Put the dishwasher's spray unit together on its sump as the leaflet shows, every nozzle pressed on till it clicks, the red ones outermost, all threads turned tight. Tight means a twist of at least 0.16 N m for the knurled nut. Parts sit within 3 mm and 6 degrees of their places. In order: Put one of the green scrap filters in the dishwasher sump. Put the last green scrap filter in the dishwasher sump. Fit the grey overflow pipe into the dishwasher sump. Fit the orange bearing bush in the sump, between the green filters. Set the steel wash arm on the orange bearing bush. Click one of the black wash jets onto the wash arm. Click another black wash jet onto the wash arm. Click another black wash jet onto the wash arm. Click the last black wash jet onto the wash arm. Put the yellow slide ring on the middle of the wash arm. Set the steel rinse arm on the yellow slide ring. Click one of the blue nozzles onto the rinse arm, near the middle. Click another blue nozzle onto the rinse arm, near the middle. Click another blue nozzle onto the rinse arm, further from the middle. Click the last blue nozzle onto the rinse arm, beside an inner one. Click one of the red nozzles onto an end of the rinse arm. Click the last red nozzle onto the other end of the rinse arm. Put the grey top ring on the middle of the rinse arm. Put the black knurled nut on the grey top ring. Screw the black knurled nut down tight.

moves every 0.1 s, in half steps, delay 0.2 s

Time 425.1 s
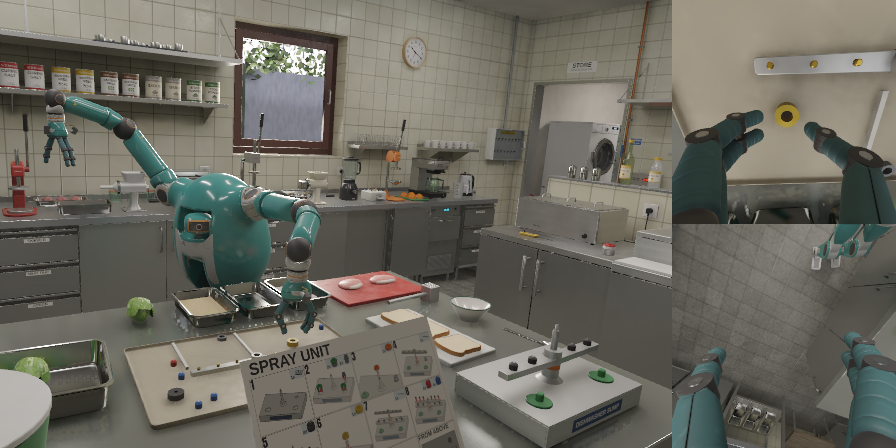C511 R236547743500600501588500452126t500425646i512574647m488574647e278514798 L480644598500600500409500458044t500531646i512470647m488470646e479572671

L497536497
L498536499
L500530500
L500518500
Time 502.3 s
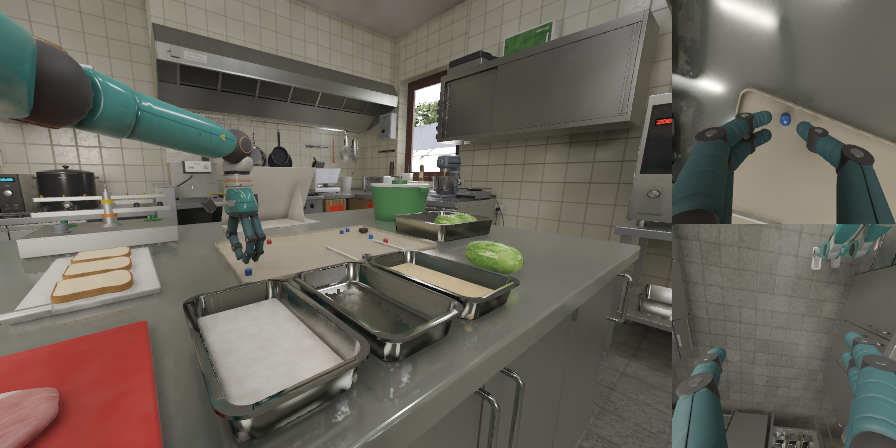C510 R629447194499600499430500571126t500425646i512574647m488574647e573414153 L448545398504600497424505565027t500523645i512479646m488479647e416476332

L502534504
L500528500
L500518500
L498508500
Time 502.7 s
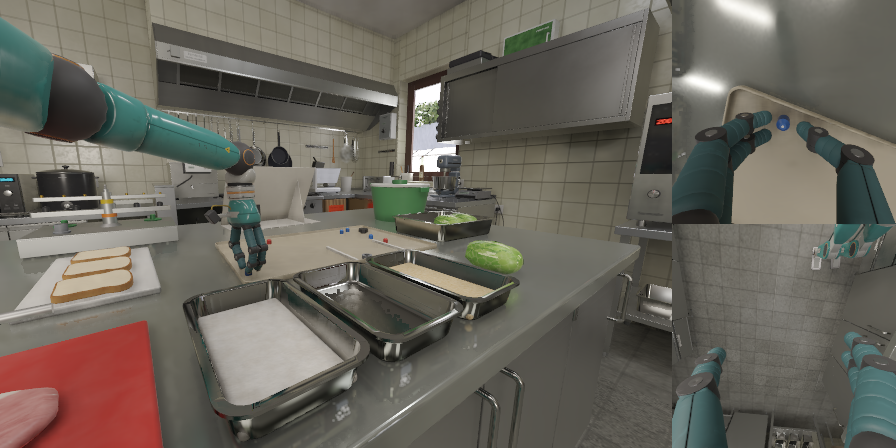C510 R629447194499600499430500571126t500425646i512574647m488574647e573414153 L448551399504600497424505565027t500523645i512479646m488479647e419479333

hold
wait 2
L500502500t500497501i500503501m500505500
L500498500t500496501i500504501m500506500
Lt500496500i500505500
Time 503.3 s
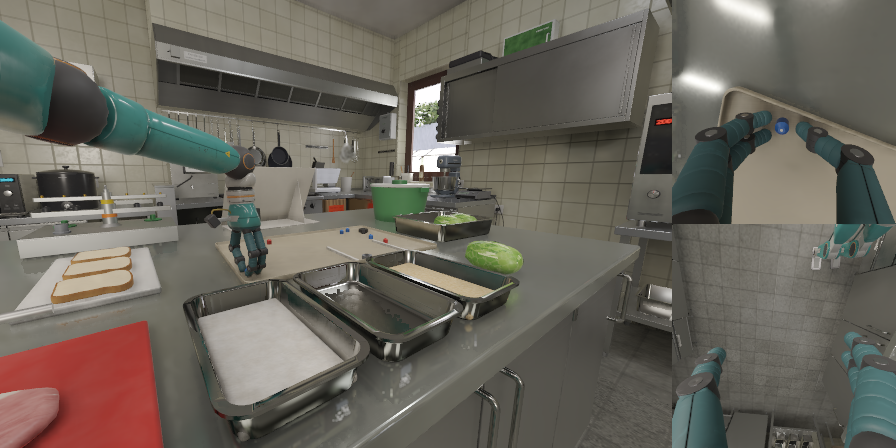C510 R629447194499600499430500571126t500425646i512574647m488574647e573414153 L448553399504600497424505565026t500522645i512479646m488479647e419480333

Lt500494500i500506500m500506500
Lt500494500i500506500m500506500
Lt500495500i500506500m500506500
Lt500494500i500506500m500506500
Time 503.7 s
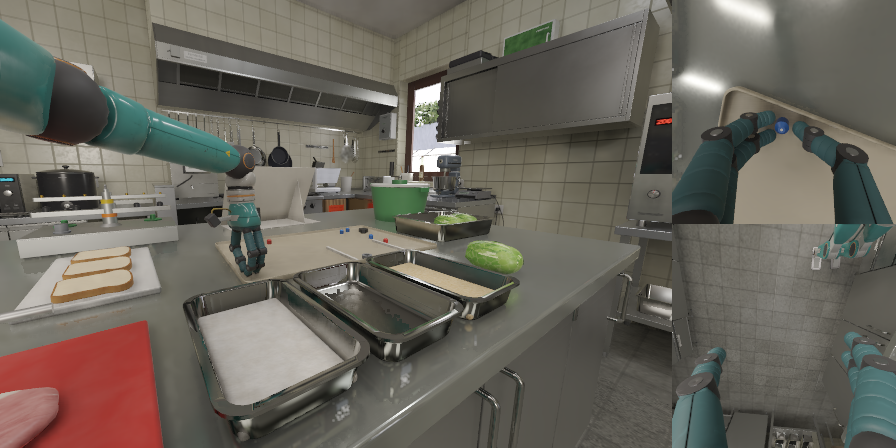C510 R629447194499600499430500571126t500425646i512574647m488574647e573414153 L448553399504600497424505565016t500517646i512483647m488485647e419480333

Lt500499500i500506500m500506500
Lt500497499i500502499m500502499
Lt500494497i500504497m500504497
Lt500491496i500505497m500504497
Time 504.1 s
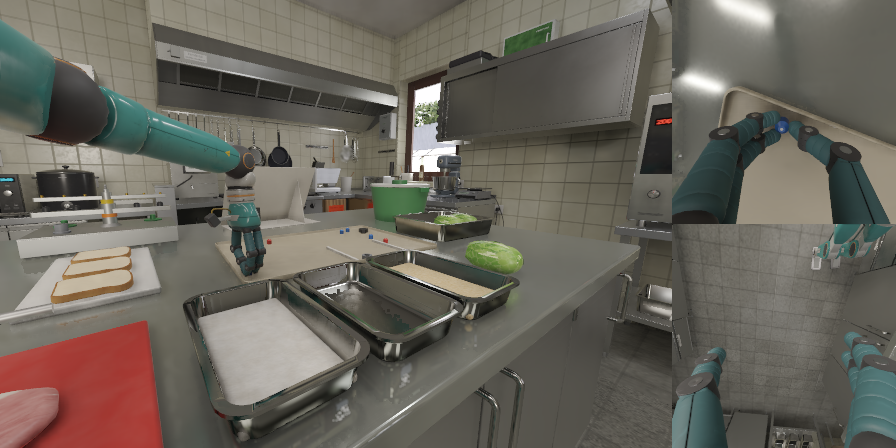C510 R629447194499600499430500571126t500425646i512574647m488574647e573414153 L448553399504600497424505565007t500513646i512488648m488490648e419480333

L500500500
L500494500i500506498m500505498
L500484500
L500470500
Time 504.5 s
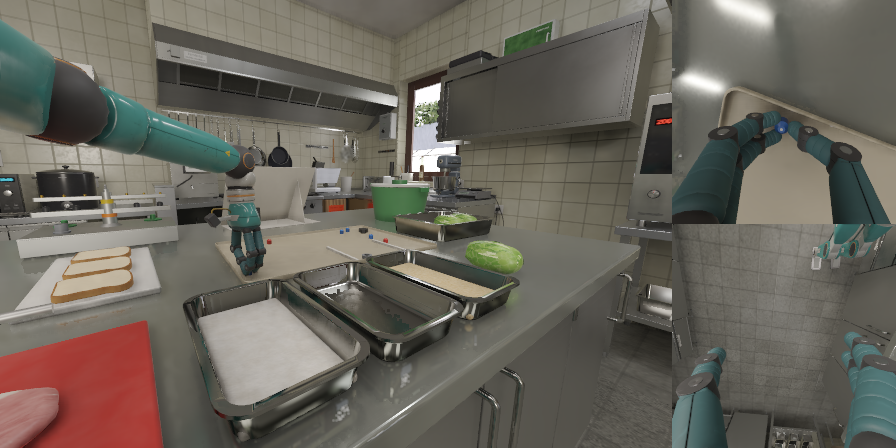C510 R629447194499600499430500571126t500425646i512574647m488574647e573414153 L448553399504600497424505565005t500512645i512488647m488491646e419480333

L500456500
L500434500
L500410500
L500396498
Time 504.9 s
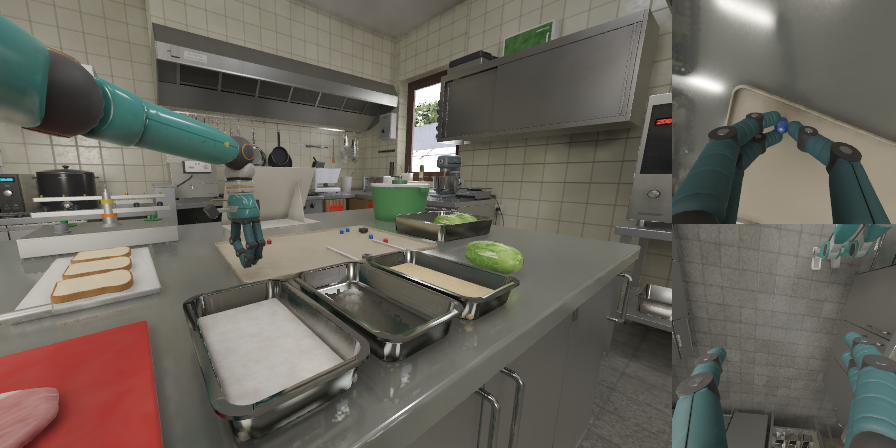C510 R629447194499600499430500571126t500425646i512574647m488574647e573414153 L448547399504600497424505565005t500512645i512488647m488491646e418477333

L498394498
L498396500
L500394500i500507498m500502500
L502394498
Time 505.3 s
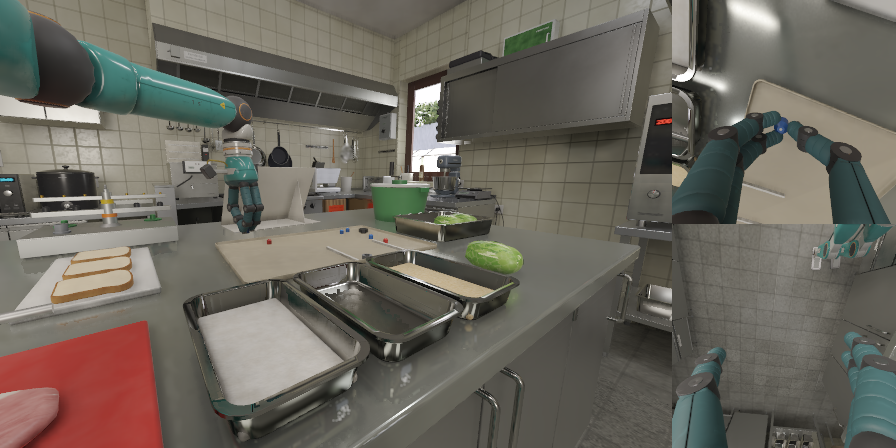C510 R629447194499600499430500571126t500425646i512574647m488574647e573414153 L448529399504600497424505565004t500512645i512488647m488492646e417469332

L500396498
L500420500
L500462500
hold
